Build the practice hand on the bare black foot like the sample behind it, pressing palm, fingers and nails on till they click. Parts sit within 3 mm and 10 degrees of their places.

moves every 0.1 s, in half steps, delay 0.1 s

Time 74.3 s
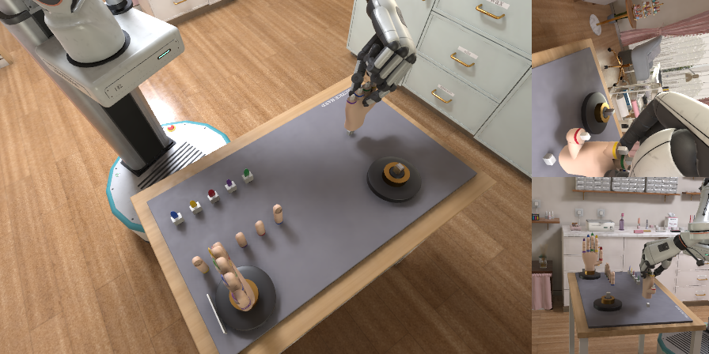C558 R548621382452577458565498424006t522546676i522585678m509562593r486558583l470558575e458528432

R506492476490464504500m500501497r499502498
R506490476491462502500
R506488473496462501500
R506490473498462501500m500501499r500502499
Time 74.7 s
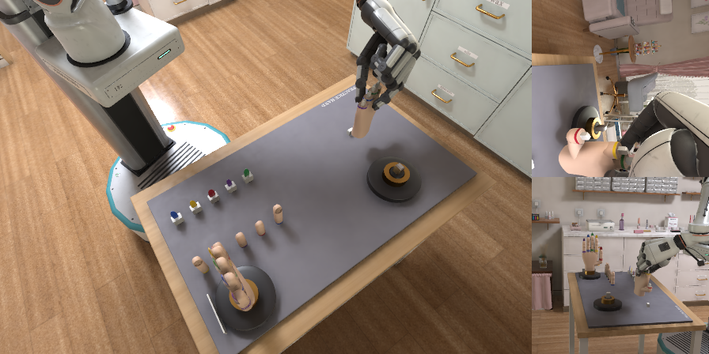C558 R551619376464571440583495445007t522546676i522585678m510563590r486560580l469559573e453519431

R506490471498462501500
R508488469500464500500
R508488467504464499500
R508486464504462499500
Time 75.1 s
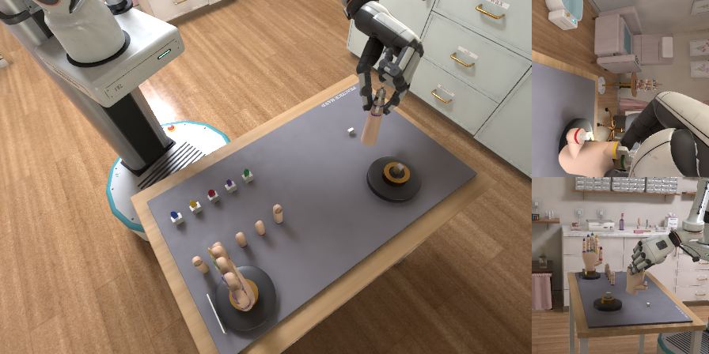C558 R554617369481570431596497471007t522546676i522585678m510564589r486561580l469559573e447511426

R510486462507462499500
R510486462509462498500
R511486458509464498500
R511486458510464499500
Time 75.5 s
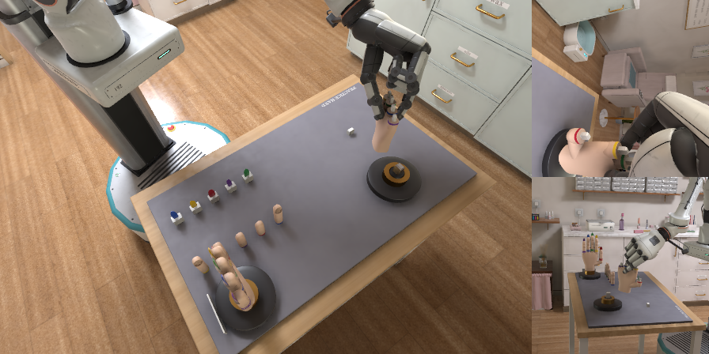C558 R557615362499572431600497496007t522546676i522585678m510564589r486561580l469559573e442506420

R514484456511462501500
R513482454510462502500
R515482453507464502500
R517484456507464502500
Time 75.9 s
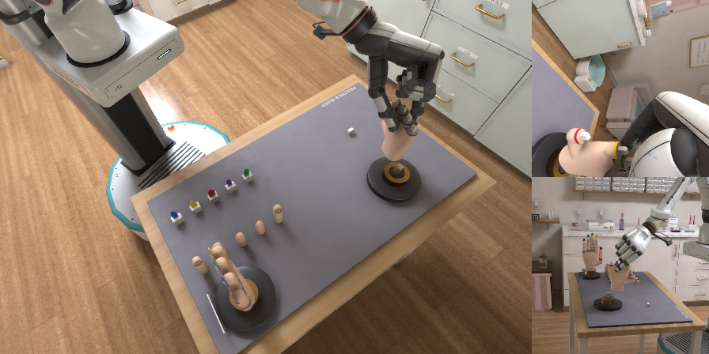C558 R562612352518577438596499527007t522546676i522585678m510564589r486561580l469559573e438505408

R515492460507468505500
R512500465504474505500
R509508476501484502500
R504512489500492500500
